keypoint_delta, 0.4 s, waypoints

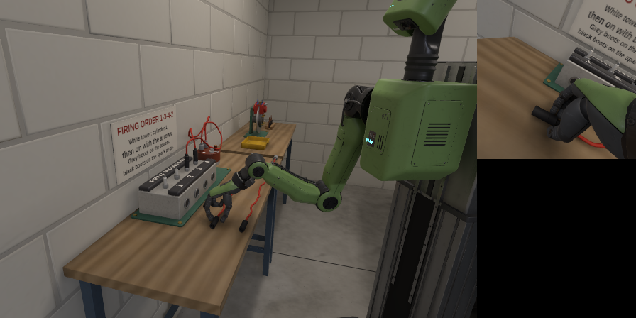R -58 499 863, -11 99 -13, -97 -8 21, 23, tips 15 26 125, 24 65 125, 7 65 125, -10 40 66. Base. Camera 516, 1 32 95, 100 -3 0

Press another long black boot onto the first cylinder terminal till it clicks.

R499503501478499505523502495t500508500i500492500m500492500r500500499 B500500500
